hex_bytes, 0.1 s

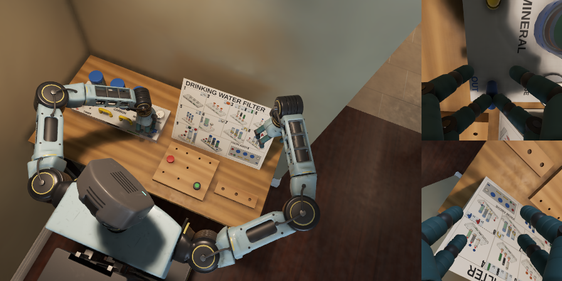R 289 1012 479, 0 100 1, -95 0 -32, 60, tips 19 -38 131, 19 38 131, -19 38 131, -19 -38 131. L -176 1248 628, 1 100 0, 34 0 94, 37, tips 18 26 131, 19 -27 132, -19 -7 129, -19 9 131. Base. Camera 1322, 7 91 42, 100 -8 0

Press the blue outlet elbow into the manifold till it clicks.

800800800800800800772800800800800800800800800800800800800800800800800800800AC880080080080080080080080D7FB800800800800800800
